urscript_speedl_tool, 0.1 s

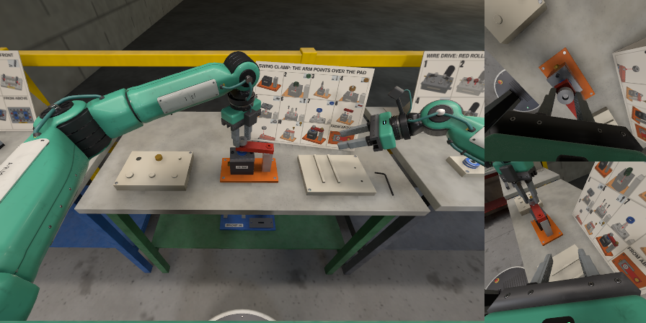R 303 392 469, -74 58 34, 42 0 91, 52. L -1 405 484, 1 100 1, 71 -1 70, 38. Base. Head 0 46. Camera 1373, 0 72 69, 100 0 0

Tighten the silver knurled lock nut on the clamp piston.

speedl(in_tool([0.000, 0.000, 0.000, 0.00, 0.00, 0.00]), a=5) # right
rq_move(135) # right
speedl(in_tool([0.004, 0.002, 0.006, 0.01, 0.03, -2.01]), a=5) # left
rq_move(168) # left
set_base([0.000, 0.000, 0.00])
set_head([0.00, 0.00])
